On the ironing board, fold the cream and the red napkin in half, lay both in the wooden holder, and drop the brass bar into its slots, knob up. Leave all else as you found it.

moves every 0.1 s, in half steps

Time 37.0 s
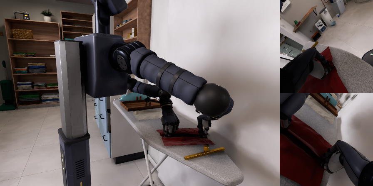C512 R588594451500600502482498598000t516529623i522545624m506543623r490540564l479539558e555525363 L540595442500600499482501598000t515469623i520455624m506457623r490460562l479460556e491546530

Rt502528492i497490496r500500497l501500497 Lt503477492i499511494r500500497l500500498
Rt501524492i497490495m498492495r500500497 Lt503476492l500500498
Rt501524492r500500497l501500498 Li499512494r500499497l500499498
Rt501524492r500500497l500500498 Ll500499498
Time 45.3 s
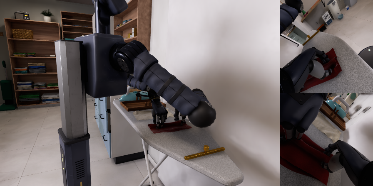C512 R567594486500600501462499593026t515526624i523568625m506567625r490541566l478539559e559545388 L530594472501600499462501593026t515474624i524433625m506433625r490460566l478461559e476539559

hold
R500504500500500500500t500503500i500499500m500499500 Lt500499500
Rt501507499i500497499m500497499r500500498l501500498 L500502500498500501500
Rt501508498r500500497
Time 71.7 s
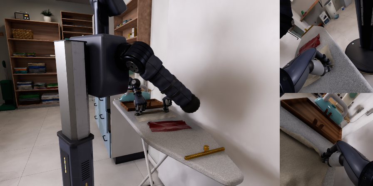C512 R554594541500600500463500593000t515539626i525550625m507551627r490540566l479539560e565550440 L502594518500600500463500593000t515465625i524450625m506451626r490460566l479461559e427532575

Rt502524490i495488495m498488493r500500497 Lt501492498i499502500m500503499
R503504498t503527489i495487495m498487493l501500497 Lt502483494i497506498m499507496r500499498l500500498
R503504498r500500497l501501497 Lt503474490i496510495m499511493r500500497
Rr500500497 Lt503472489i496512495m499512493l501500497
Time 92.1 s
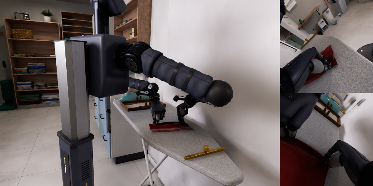C512 R569592490500600500475500597000t514539625i517550625m506548626r490543556l478542551e572526391 L528593478501600496475504597000t515461626i523456624m508450627r491460559l479460553e465540555

R501478502500492500500t504526489i502486494 L499474498506492501500r499499498l500499498
R498478501500492500500m498489493 L499472498507492503500e514472508
R498486501500494500500 L500482500506494501500t502472489r500499499l500499499
Lr500499499l500499499
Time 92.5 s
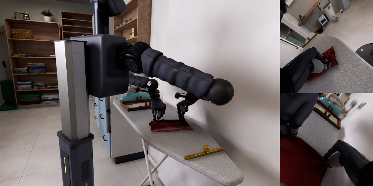C512 R569589490500600500471500596000t514538625i518549625m508548626r490543556l478542551e573525391 L528589478500600500471500596000t516458626i525454624m506450627r490459557l478459552e467535556

hold
R500500500t503526490 Lr500499499
Lr500499499
Lt502477490i495509496r500499499
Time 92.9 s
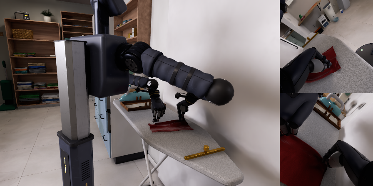C512 R569589491500600500471500596000t514538625i518549625m508548626r490543556l478542551e573525391 L528589478500600500471500596000t515455625i525453625m506455625r490458556l478458551e467535556

Lt502477490r499499499
hold
Lt500501500i500498501m501495501r500500502l500501502
Lr500501505l501502504
Lt500500499r500502507l501502506
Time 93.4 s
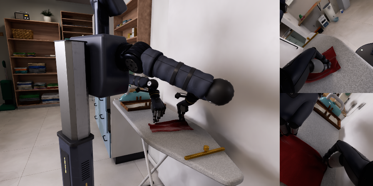C512 R569589491500600500471500596000t514538625i518549625m508548626r490543556l478542551e573525391 L528589478500600500471500596000t515457625i523450626m506452625r490458558l478459553e467535556

Lr500501506l501501505
Lr500501505l500501504
Lm500498500
Lt500498499l500500501
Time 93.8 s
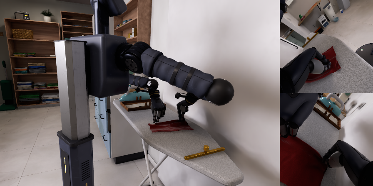C512 R569589491500600500471500596000t514538625i518549625m508548626r490543556l478542551e573525391 L528589478500600500471500596000t515458625i523450626m506451625r490460565l478461559e467535556

hold
Lm499498501
Lt500497499r500500499
Li501500500l500500499
Lr500500498
Lm500499500l501500499
Ll501500499
Lt500498499i500499500
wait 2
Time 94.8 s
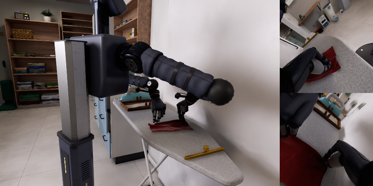C512 R569589491500600500471500596000t514538625i518549625m508548626r490543556l478542551e573525391 L528589478500600500471500596000t515457624i524451625m505450624r490460563l479461557e467535556

hold
Lr500499499
Lt501497498l500499499
hold
Lt501496498m500501500
R500498500 L499494503t501499499i502494501m500498501
R500496500499500503500 L499484506t500510501i503487502m500488502r500500501l500501501
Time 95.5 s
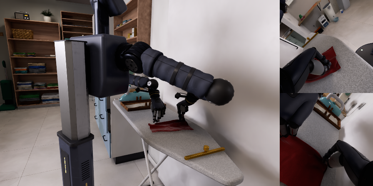C512 R569589490500600500471500596000t514538625i518549625m508548626r490543556l478542551e573525391 L528589478500600500471500596000t514459623i524452625m505450625r490459562l479460556e467535557

R502492499 L500478507t500522501i502477503m501481502r500501503l500500502
R502490499498500504500 L500476507t500525501i501474501m501480500l500500502
R502488496497500507500 L500478507m501483500r500500502l500500502
R502484496498500508500 L502482506t500508499i499488498m500490499r500500501
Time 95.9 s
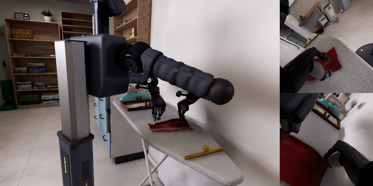C512 R569587490496600498471500596000t514538625i518549625m508548626r490543556l478542551e573524391 L528584480500600500471500596039t514482625i525428628m506429626r490460565l478460558e467532558

R502482496498500508500 L500486504i499494498r500500501
R503482498498500508500 L499490503i499498499
R502484496498500508500 L499492503
R502488496498500508500 Lt500499500
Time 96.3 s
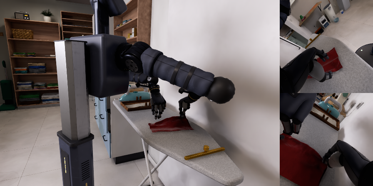C512 R570583489490599497471500596000t514538625i518549625m508548626r490543556l478542551e573523391 L528581481500600500471500596046t515484624i524423626m506424625r490460566l478460559e467531559

R503490498497500507500 L500496500t500499501i499501499
R502492499
L500498500
L498498501
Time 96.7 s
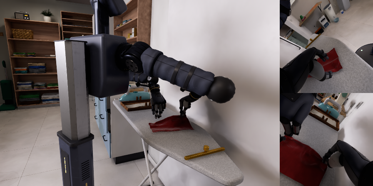C512 R570581489487599496471500596000t514538625i518549625m508548626r490543556l478542551e573523391 L528581481500600500471500596044t515483625i523424625m506424625r490460566l478460559e467531559

hold
hold
hold
hold
R498488497499500506500 L501500509491500496500
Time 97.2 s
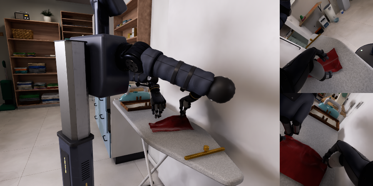C512 R570581489487599496471500596000t514538625i518549625m508548626r490543556l478542551e573523391 L528580481501600499471501596044t515483625i523424625m506424625r490460566l478460559e467531559

R497478495496500509500 L502500518480500494500
R496468493496500512500 L503502527469500491500
R495462492495500515500 L503504531463500490500
R497464492497500514500 L502504529466500491500
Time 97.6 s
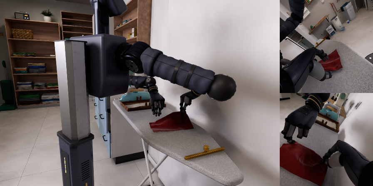C512 R569574487477597493471501596000t514538625i518549625m508548626r490543556l478542551e574521391 L529581486508597476472525592044t515483625i523424625m506424625r490460566l478460559e456539562

R497474492497500511500 L504502521474500493500
R497486495 L502502511486500497500
hold
L500500500
hold
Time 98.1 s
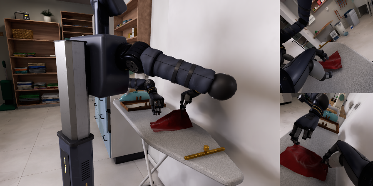C512 R568571486474596492471500596000t514538625i518549625m508548626r490543556l478542551e574520391 L529581488510594467472534590044t515483625i523424625m506424625r490460566l478460559e451544561

R501500502 L502502499501500497500t500495500i500503500m501504500
L510516494504498491500i500504500m501505500
R500500500 L519530488505494485500t500495500i500504500
L515538483506492480500t500495500i500504500m500505500
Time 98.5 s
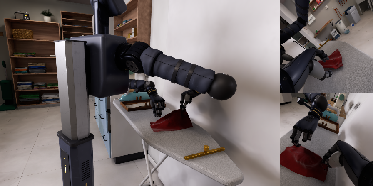C512 R568571486474596492471500596000t514538625i518549625m508548626r490543556l478542551e574520391 L532584487516594469473534590036t515479625i523427625m507428625r490460566l478460559e451546560

L509540480506492480500t500495500i500504500m500505500
L503532482504494483500t500495500i500504500m500505500e489516493
L502520485503496489500t500495500i500504500m500505500
L503510489501498494500t500495500i500504500m500505500
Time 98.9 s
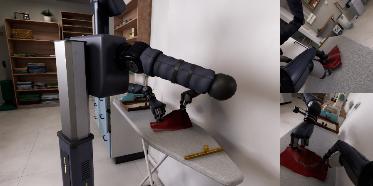C512 R568571486474596492471500596000t514538625i518549625m508548626r490543556l478542551e574520391 L534591483529592474473534590025t515473625i523432625m507434625r490460566l478460559e448549558

L501504490t500495500i500504500m500505500
L502502492t500495500i500504500m500505500
L501500494t500495500i500504500m500505500
L500500496t500495500i500504500m500505500
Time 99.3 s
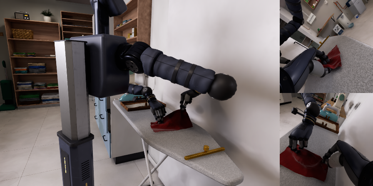C512 R568571486474596492471500596000t514538625i518549625m508548626r490543556l478542551e574520391 L535592481530592474473534590014t515467625i523437625m507440625r490460566l478460559e449550557

L501500497t500494500i500504500m500505500
Lt500494500i500504500m500505500
Lt500494500i500504500m500505500
Lt500494500i500504500m500506500
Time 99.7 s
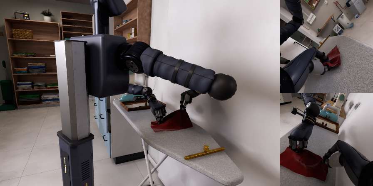C512 R568571486474596492471500596000t514538625i518549625m508548626r490543556l478542551e574520391 L535592481530592474473534590002t515461625i523442625m507446626r490460566l478460559e449550557

Lt500493499i500504500m500506499
Li500505500m500507499
Lt500495499i500505500
Lt500497499i500506500m499503499
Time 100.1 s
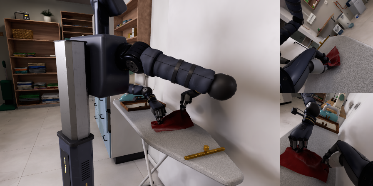C512 R568571486474596492471500596000t514538625i518549625m508548626r490543556l478542551e574520391 L535592481530592474473534590000t515461626i524445626m508448627r490460566l478460559e449550557

Li500507499
Lt500495498m499505498
Lt501487496i498506498m499509496r500500499
Lt502478492i497508496m498513494r500500497l501500498
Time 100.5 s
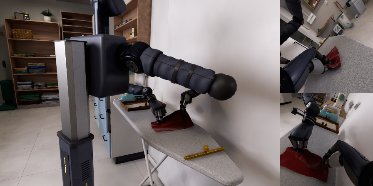C512 R568571486474596492471500596000t514538625i518549625m508548626r490543556l478542551e574520391 L535592481530592474473534590000t515462626i525449626m507448627r490460566l478460559e449550557

Lt503472489i496510495m498514492
Lr500500497l501499497
Lr500500497
Lr500500497l500500498
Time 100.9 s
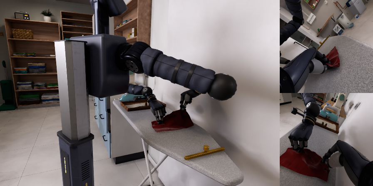C512 R568571486474596492471500596000t514538625i518549625m508548626r490543556l478542551e574520391 L535592481530592474473534590000t513460625i523449625m504449627r490460562l479460556e449550557

Lr500500497l500500498
Lr500500497l500500498
R500498500 L499494498501500502500l500499498
R501494502502500496500 L497482499505502504500r500499497l500499498
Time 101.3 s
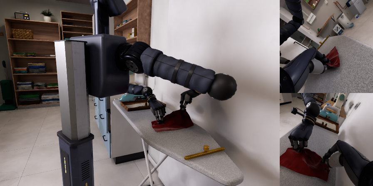C512 R568571486474596492471500596000t514538625i518549625m508548626r490543556l478542551e574520391 L535591481529592474472534590000t513460625i523449625m504449627r490460559l479460554e450550557

R502488506504502491500 L494464499511504510500l500499498
R503484508505504485500 L493444497517506515500l500499498
R504480510504504481500 L495428496520508521500r499499499
R502476511505504478500 L495418496523508526500
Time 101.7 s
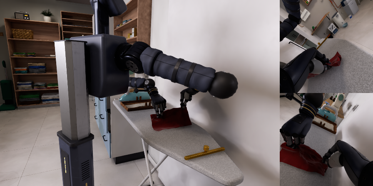C512 R569569488482598495473500596000t514538625i518549625m508548626r490543556l478542551e574518389 L533582481520596482473523594000t513460625i523449626m504449627r490459557l478458552e458540560

R497474518505502478500 L494416502525506525500r499498499
R492474529506500480500 L494422513523502521500e550416504
R488474548508496486500 L492436529518496517500
R483476570507490493500 L488452548514490510500
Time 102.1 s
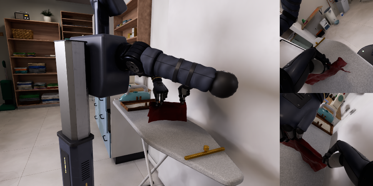C512 R569563494498600501473499596000t514538625i518549625m507548626r490543556l478542551e575519393 L531564484501600500473500596000t514459625i523448626m504449627r490457556l478458551e469522561

R481476585506486498500 L485466562509486506500
R481474590506484501500e520528589 L484472569507484503500
R482476577506486501500 L486478561506486501500
R486484553506490501500 L490484540504490502500
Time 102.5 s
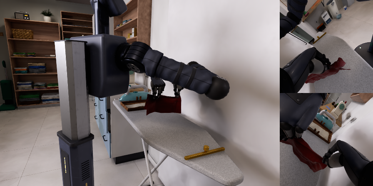C512 R564557513498600505462495593000t514537625i518549625m507548626r490543556l478542551e579525411 L527557498498600505462494592000t514459625i523448626m504449627r490457556l478458551e462517568

R493492530504494500500 L494490520503494501500
R499496510
hold
R502500499500500500500
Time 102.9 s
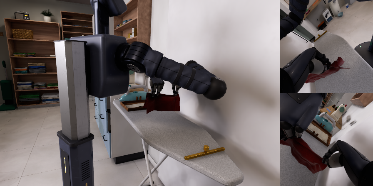C512 R563556517498600506460493591000t514537625i518549625m507548626r490543556l478542551e579526415 L527556501498600506460493591000t514459625i523448626m504449627r490457556l478458551e460516570

hold
L498500501
hold
hold
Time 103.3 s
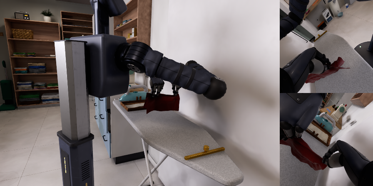C512 R563556517497600506460493591000t514537625i518549625m507548626r490543556l478542551e579526415 L527556501498600507460493591000t514459625i523448626m504449627r490457556l478458551e460516570

hold
hold
hold
hold
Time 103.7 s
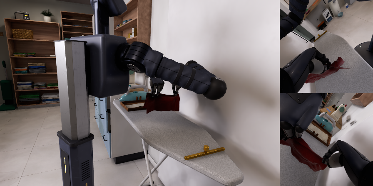C512 R563556517497600506460493591000t514537625i518549625m507548626r490543556l478542551e579526415 L527556501498600506460493591000t514459625i523448626m504449627r490457556l478458551e460516570

hold
hold
hold
hold
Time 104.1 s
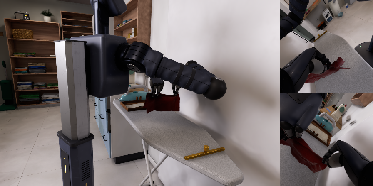C512 R563556517497600506460493591000t514537625i518549625m507548626r490543556l478542551e579526415 L527556501498600506460493591000t514459625i523448626m504449627r490457556l478458551e460516570

R494496513 L493496511501500502500
R488492529503500501500 L487492527
R477486554506500501500 L476484553504500502500
R469480574506500501500 L467480575507500503500
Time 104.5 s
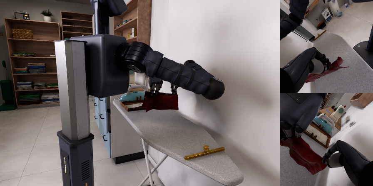C512 R560554523496600508460491591000t514537625i518549625m507548626r490543556l478542551e579528422 L524554507496600508460491591000t514459625i523448626m504449627r490457556l478458551e456514572

R464476589507500503500 L461476588507500503500e439476534
R461474596507500503500 L460476594507500503500e433474533
R461478596508500502500 L458478595509500504500
R461482596511500503500 L458482595510500505500
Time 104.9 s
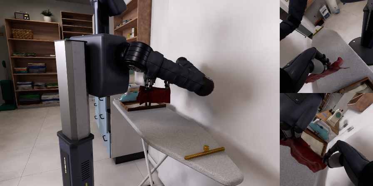C512 R551549543494599513460486591000t514537625i518549625m507547626r490543556l478542551e577529441 L515549527494599513460485591000t514459625i523448626m504449627r490457556l478458551e441509579

R461486596512500504500 L459486597510500505500
R460492598512500504500 L460492598510500505500
R460496598512500504500 L459496597512500504500
R459498597512500504500 L459496597513500506500e451482509
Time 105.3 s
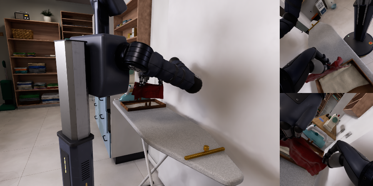C512 R543547562490598520461478589000t514537625i518549625m507547626r490543556l478542551e570530460 L506547546491598520461478589000t514459625i523448626m504449627r490457556l478458551e428507582

R463500594514500503500 L461498596513500506500e455480507
R465502591514502503500 L463502592513500506500
R466506585514502503500 L464508586513500506500
R467512582514500503500 L466512581513500506500m501514492
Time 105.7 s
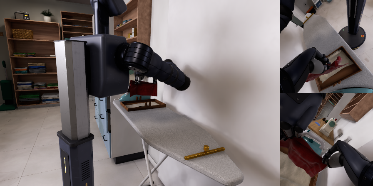C512 R533548585487595529462468587000t514537626i518549625m507547625r490543556l478542551e560530475 L496548569487595530462467587000t514459625i523448626m504449627r490457556l478458551e419504583

R470520573512500504500e454500548 L469520571512500504500
R476526560512500504500 L475528561510500505500
R485534540509500504500 L483536541509500504500
R493544519507502503500 L493544519507500503500
